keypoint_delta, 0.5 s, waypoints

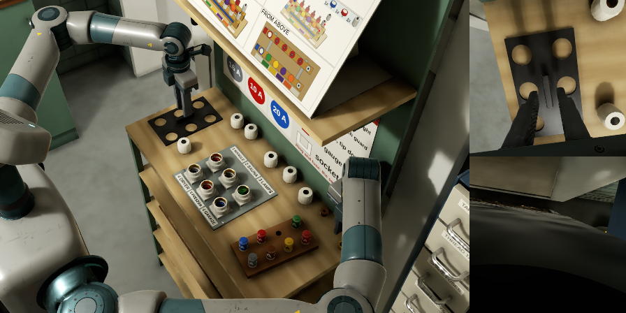R 266 1148 697, 3 100 2, 55 0 -83, 40. L -161 1148 1145, 1 100 0, 54 0 -84, 30. Base. Camera 1202, -1 77 64, 100 1 0

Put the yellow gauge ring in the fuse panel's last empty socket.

R498535500500499501500499501 L500500500 B500500500
